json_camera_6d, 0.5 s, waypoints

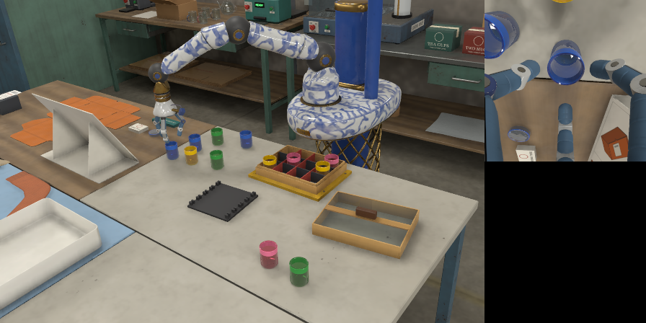R -283 -102 1905, 9 88 48, -91 26 -31, 60, tips 0 -39 147, 33 19 147, -33 19 146. Base. Camera 887, -8 -88 -47
{"arm": {"position": [-0.283, -0.102, 1.905], "rotation": [0.400, 0.407, -0.821, -0.913, 0.261, -0.315], "gripper": 0.060, "thumb": [0.000, -0.039, 0.147], "index": [0.033, 0.019, 0.147], "middle": [-0.033, 0.019, 0.146]}, "base": [0.000, 0.000, 0.000]}

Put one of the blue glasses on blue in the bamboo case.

{"arm": {"position": [-0.282, -0.072, 1.920], "rotation": [0.399, 0.408, -0.821, -0.913, 0.260, -0.315], "gripper": 0.050, "thumb": [0.000, -0.031, 0.147], "index": [0.027, 0.016, 0.147], "middle": [-0.027, 0.016, 0.146]}, "base": [0.000, 0.000, 0.000]}
